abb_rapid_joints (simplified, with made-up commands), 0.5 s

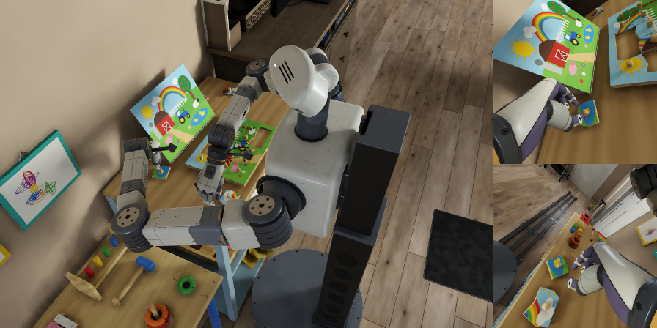R joints 73 33 -94 126 68 -49 6, 339 37 68, 0 4 -100, 2 100 4, 8, tips 15 30 124, 15 64 125, 6 43 74, -10 40 66, -22 39 59. L joints 75 20 -88 77 80 -45 -5, 617 -38 56, 2 -3 -100, -49 87 -4, 9, tips 15 -30 124, 15 -64 126, 7 -43 74, -10 -40 66, -22 -39 59. Torso joints 583. Base. Camera -130 685 1108, 31 -59 -74, -91 -42 -5
T_ROB_R: MoveAbsJ [73.4,33.2,-93.7,125.8,67.6,-48.9,5.7], v10, fine, tool0;
T_ROB_R: g_MoveTo 8.2;
T_ROB_R: Set_thumb [14.7,30.2,123.8];
T_ROB_R: Set_index [15.4,63.7,125.1];
T_ROB_R: Set_middle [6.4,43.1,73.8];
T_ROB_R: Set_ring [-9.6,40.3,66.0];
T_ROB_R: Set_little [-21.5,38.9,59.2];
T_ROB_L: MoveAbsJ [75.5,20.2,-87.5,77.0,80.1,-45.2,-4.6], v10, fine, tool0;
T_ROB_L: g_MoveTo 8.7;
T_ROB_L: Set_thumb [15.1,-29.9,124.1];
T_ROB_L: Set_index [15.3,-63.9,125.7];
T_ROB_L: Set_middle [6.7,-43.2,73.9];
T_ROB_L: Set_ring [-9.8,-39.9,66.0];
T_ROB_L: Set_little [-21.7,-38.9,59.3];
Set_torso [582.8];
Set_base [0.0,0.0,0.0];

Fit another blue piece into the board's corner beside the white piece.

T_ROB_R: MoveAbsJ [73.8,27.7,-96.5,122.1,74.0,-46.9,-5.4], v80, fine, tool0;
T_ROB_R: g_MoveTo 8.1;
T_ROB_R: Set_thumb [14.8,30.3,123.9];
T_ROB_R: Set_index [15.0,63.1,125.0];
T_ROB_R: Set_middle [6.4,43.3,73.7];
T_ROB_R: Set_ring [-9.6,40.3,66.1];
T_ROB_R: Set_little [-21.2,39.1,58.4];
T_ROB_L: MoveAbsJ [75.4,20.2,-87.5,76.9,80.1,-45.1,-4.6], v10, fine, tool0;
T_ROB_L: g_MoveTo 8.8;
T_ROB_L: Set_thumb [15.3,-30.5,124.9];
T_ROB_L: Set_index [15.3,-63.8,125.6];
T_ROB_L: Set_middle [6.6,-43.5,73.3];
T_ROB_L: Set_ring [-9.8,-39.9,65.9];
T_ROB_L: Set_little [-21.4,-39.0,58.8];
Set_torso [583.9];
Set_base [0.0,0.1,0.0];
